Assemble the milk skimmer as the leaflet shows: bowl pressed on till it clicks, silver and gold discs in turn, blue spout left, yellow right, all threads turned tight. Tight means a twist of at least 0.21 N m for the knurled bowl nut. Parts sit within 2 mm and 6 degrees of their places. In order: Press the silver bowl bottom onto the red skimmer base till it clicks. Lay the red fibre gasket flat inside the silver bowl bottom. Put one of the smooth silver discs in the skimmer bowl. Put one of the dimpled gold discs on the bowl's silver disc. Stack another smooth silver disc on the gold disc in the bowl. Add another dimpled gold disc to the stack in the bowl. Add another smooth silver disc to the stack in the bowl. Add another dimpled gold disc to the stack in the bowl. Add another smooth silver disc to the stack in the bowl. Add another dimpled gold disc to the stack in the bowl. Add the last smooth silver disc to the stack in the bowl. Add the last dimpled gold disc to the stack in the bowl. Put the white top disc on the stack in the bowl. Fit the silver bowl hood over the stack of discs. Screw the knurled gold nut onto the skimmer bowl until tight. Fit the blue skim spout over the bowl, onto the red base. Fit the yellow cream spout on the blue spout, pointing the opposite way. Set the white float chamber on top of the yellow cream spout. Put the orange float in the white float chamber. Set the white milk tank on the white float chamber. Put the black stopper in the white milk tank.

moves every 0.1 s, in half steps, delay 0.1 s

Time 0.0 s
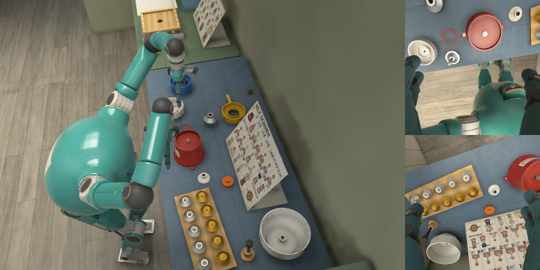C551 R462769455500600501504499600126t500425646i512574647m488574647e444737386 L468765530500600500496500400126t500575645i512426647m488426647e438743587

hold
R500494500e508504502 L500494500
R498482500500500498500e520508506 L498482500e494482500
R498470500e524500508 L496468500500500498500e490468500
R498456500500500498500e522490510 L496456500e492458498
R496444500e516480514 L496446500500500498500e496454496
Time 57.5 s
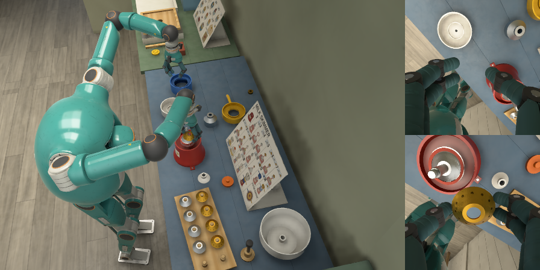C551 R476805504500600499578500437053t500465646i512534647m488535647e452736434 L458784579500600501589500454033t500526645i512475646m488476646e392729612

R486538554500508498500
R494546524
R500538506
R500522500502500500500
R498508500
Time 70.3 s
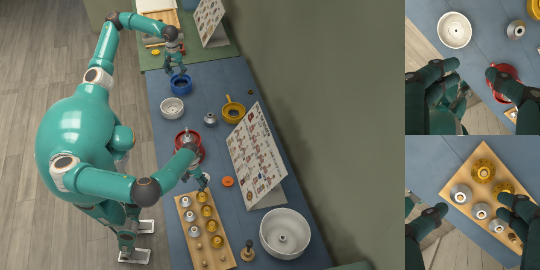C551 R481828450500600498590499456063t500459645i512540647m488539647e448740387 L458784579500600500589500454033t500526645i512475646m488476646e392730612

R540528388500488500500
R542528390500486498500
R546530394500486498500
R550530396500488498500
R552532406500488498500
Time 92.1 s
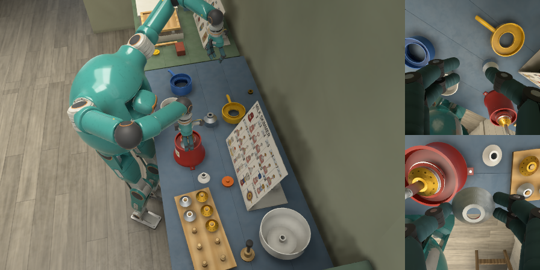C551 R474808496500600499527500404053t500465645i512534647m488535647e432725436 L509784607500600501567500426033t500526645i512475646m488476646e458729661

R492476610502464500500
R494508582502470500500
R496538550500478500500
R498546522500486500500
R500538506
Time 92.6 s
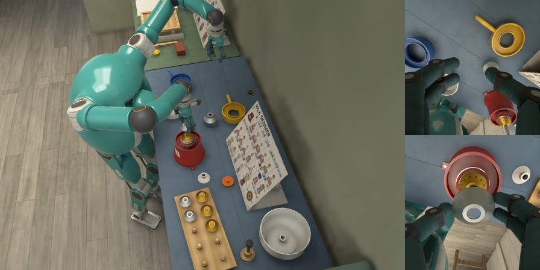C551 R473809518500600499553500415053t500465645i512534647m488535647e443725453 L509784607500600501567500426033t500526645i512475646m488476646e458729661

R500522500
R500508500502500500500
hold
hold
R502502496
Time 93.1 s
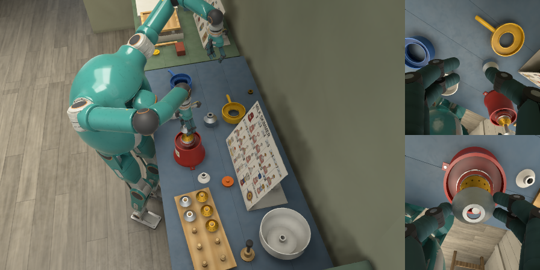C551 R473813518500600500554500416053t500465645i512534647m488535647e444728453 L509784607500600500567500426033t500526645i512475646m488476646e458729661

R504506496
R502506496
hold
R500500500
hold
R500502500
R500510500
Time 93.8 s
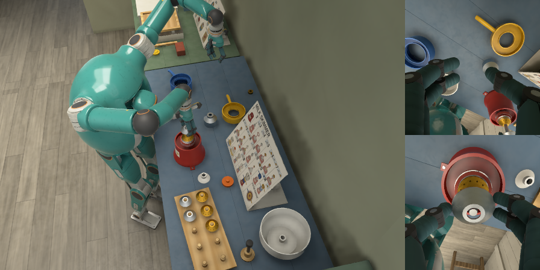C551 R473814518500600500554500416053t500465645i512534647m488535647e444729453 L509784607500600500567500426033t500526645i512475646m488476646e458729661

R500518502
R500520502
R500522502
R500528500
R500534500e506514508
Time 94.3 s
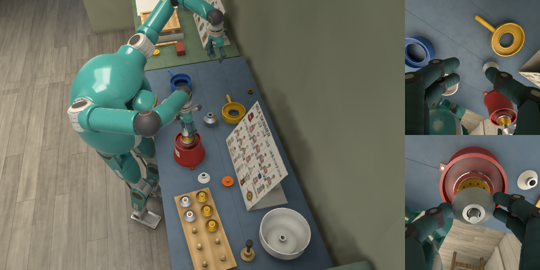C551 R473818518500600500554500416053t500465645i512534647m488535647e446731454 L509784607500600500567500426033t500526645i512475646m488476646e458729661

R500538500
R500534500t500501500
R500524500m500499500
Rt500499500i500501500m500501500
Rt500498500i500503500m500503500
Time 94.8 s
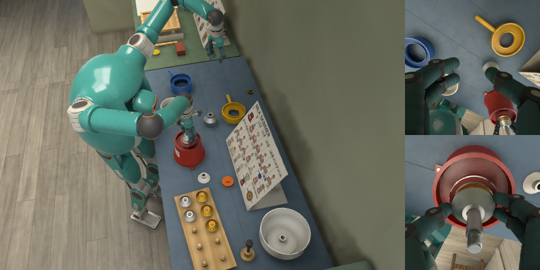C551 R473827518500600500554500416053t500465645i512534647m488535647e447736455 L509784607500600501567500426033t500526645i512475646m488476646e458729661

Rt500496500i500504500m500504500
Rt500496500i500505500m500504500
hold
R500496498t500498500i500503500m500502500
R498478498500498500500
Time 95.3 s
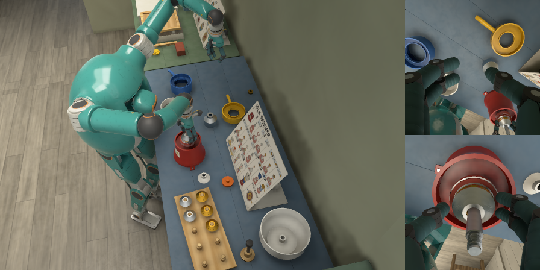C551 R473827518500600500554500416061t500461645i512538647m488539647e447736455 L509784607500600500567500426033t500526645i512475646m488476646e458729661

R494460490500494500500t500499500
R490454460500488500500
R488462424500482500500
R494484394500478500500e446488418
R504508378500476500500e442502416
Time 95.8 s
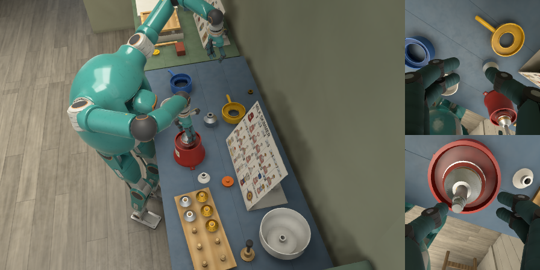C551 R471818509500600500561500421063t500459645i512540647m488540647e441731446 L509784608500600500567500426033t500526645i512475646m488476646e458729661

R512522374500476500500e444516422
R518528376500476500500e446524430
R524530378500474500500e450524442
R530530378498474498500
R532532378498476498500
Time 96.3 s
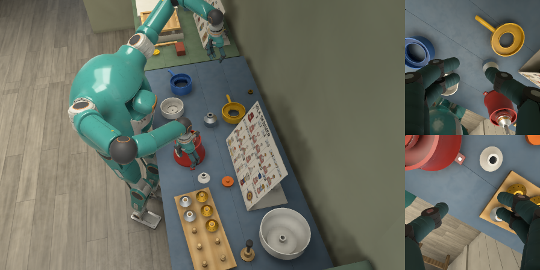C551 R475823475500600501577500437063t500459645i512540647m488540647e426735426 L509784607500600500567500426033t500526645i512475646m488476646e458729661

R534534380500476498500
R538536382500476500500
R542536382498474500500
R548536384498474498500e504536498
R552538390498476498500e516540506
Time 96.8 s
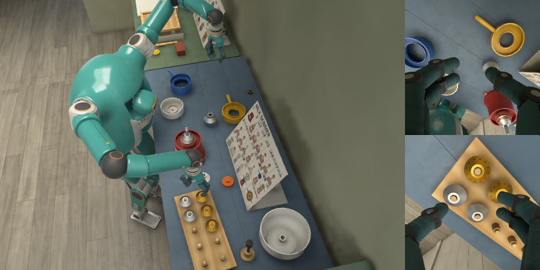C551 R484832442500600500590500456063t500459645i512540647m488540647e419744418 L509784607500600500567500426033t500526645i512475646m488476646e458729661

R556540398498476498500e528548516
R556544414500478498500e538558524
R548538442500482498500e536550530
R532536470498488498500
R520520488
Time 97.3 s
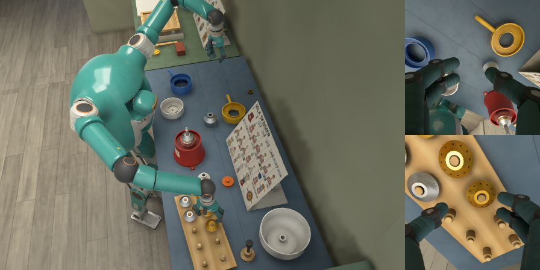C551 R496842418501600501596499473063t500459645i512540647m488540647e427758423 L509784607500600500567500426033t500526645i512475646m488476646e458729661

R508508498498496498500
hold
hold
R498516500
R498532498
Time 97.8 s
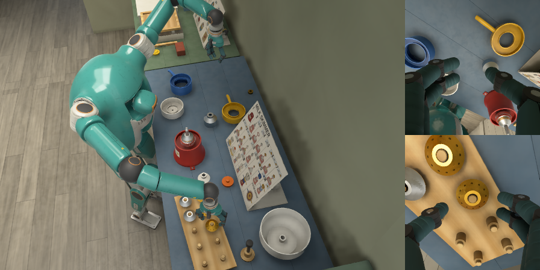C551 R500846416502600500598498478063t500459645i512540647m488540647e429761425 L509784607500600500567500426033t500526645i512475646m488476646e458729661

R498538498
R500534498
R500534500
R502530502t500504500i500496500m500496500
R500518500t500505500i500495500m500495500
